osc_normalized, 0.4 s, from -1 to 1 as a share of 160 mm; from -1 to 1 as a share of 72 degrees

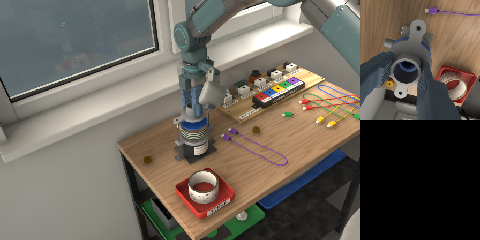R 692 -22 176, 0 0 -100, -100 3 0, 40. Camera 25 460 783, 67 -42 -61, -58 -81 -8

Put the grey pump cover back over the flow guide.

[0.001, -0.001, -0.051, 0.000, 0.000, 0.000, 0.98]
